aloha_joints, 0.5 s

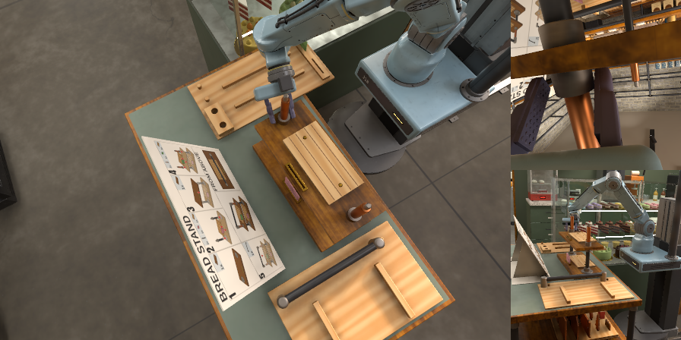R joints -15 39 -43 108 -62 -110 73, 565 32 187, 21 84 -51, -97 24 0, 42. Torso joints 523. Base. Camera 798 332 853, -11 -30 -95, -87 48 -5
[-0.259, 0.682, -0.754, 1.893, -1.091, -1.921, 1.273, 0.59, 0.523, 0.000, 0.000, 0.000]

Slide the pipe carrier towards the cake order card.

[-0.260, 0.653, -0.856, 1.927, -1.163, -1.818, 1.397, 0.34, 0.523, 0.000, 0.000, 0.000]
